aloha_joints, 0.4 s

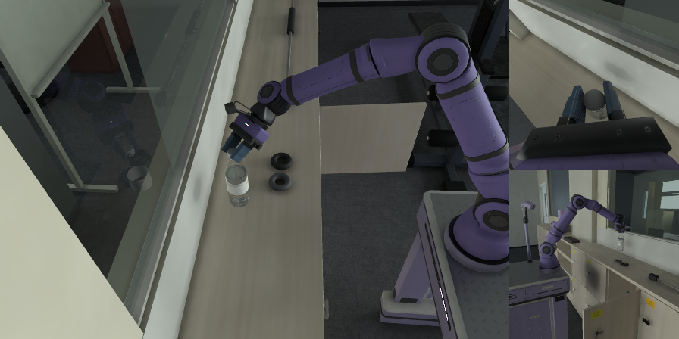R joints 27 29 18 92 60 43 81, 961 -124 1262, 60 57 -56, 70 -72 1, 31. Camera 780 643 2023, 11 -68 -73, -99 -10 -6
[0.476, 0.512, 0.312, 1.601, 1.049, 0.743, 1.420, 0.33]

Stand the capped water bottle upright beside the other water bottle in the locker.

[0.526, 0.453, 0.310, 1.691, 1.088, 0.732, 1.379, 0.00]
